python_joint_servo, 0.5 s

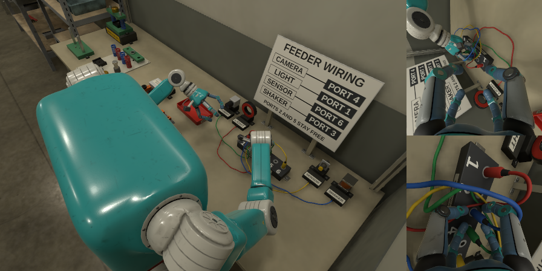R joints 42 3 -41 67 19 -64 67, 555 10 56, 47 26 -84, 86 -35 37, 36, tips 0 -23 121, 27 0 123, 0 27 123, -25 0 123. L joints 9 19 3 117 61 -84 5, 437 198 187, 41 -71 -58, -81 1 -59, 56, tips 0 35 123, 34 0 123, 0 -34 123, -34 0 123. Torso joints 600. Base. Camera -38 -397 902, 38 54 -75, 82 -57 1
right.servo_j([0.735, 0.051, -0.716, 1.171, 0.336, -1.115, 1.171])
right.gripper.move(0.036)
right.move_thumb(0.000, -0.023, 0.121)
right.move_index(0.027, 0.000, 0.123)
right.move_middle(0.000, 0.027, 0.123)
right.move_ring(-0.025, 0.000, 0.123)
left.servo_j([0.149, 0.328, 0.047, 2.040, 1.073, -1.459, 0.081])
left.gripper.move(0.056)
left.move_thumb(0.000, 0.035, 0.123)
left.move_index(0.034, 0.000, 0.123)
left.move_middle(0.000, -0.034, 0.123)
left.move_ring(-0.034, 0.000, 0.123)
torso.move(0.600)
base.move(0.000, 0.000, 0.000)

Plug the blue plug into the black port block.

right.servo_j([0.687, 0.101, -0.713, 1.372, 0.315, -1.232, 1.202])
right.gripper.move(0.031)
right.move_thumb(0.000, -0.021, 0.121)
right.move_index(0.018, 0.000, 0.120)
right.move_middle(0.000, 0.019, 0.120)
right.move_ring(-0.017, 0.000, 0.120)
left.servo_j([0.148, 0.328, 0.047, 2.042, 1.073, -1.459, 0.082])
left.move_middle(0.000, -0.035, 0.123)
left.move_ring(-0.035, 0.000, 0.123)
